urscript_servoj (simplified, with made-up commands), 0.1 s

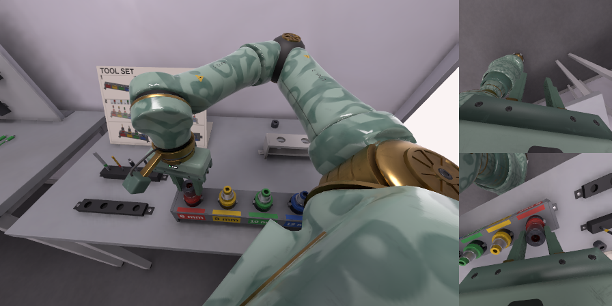R joints 113 40 -94 133 -112 105 -61, 353 -133 992, 0 0 -100, 87 50 0, 35. L joints 151 95 -114 133 -133 146 -110, 308 399 1052, 0 0 -100, 100 -6 0, 35. Torso joints 274. Base. Head -46 46. Camera 149 -58 1311, 49 -50 -72, -72 -70 0
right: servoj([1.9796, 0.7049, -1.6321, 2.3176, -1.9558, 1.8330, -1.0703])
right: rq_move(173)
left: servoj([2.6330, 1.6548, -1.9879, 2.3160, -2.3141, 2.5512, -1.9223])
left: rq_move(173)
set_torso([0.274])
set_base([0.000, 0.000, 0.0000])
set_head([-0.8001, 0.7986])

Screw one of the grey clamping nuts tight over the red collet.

right: servoj([1.9355, 0.7069, -1.5845, 2.3163, -1.9921, 1.8821, -0.6094])
right: rq_move(255)
left: servoj([2.6328, 1.6546, -1.9885, 2.3161, -2.3138, 2.5503, -1.9215])
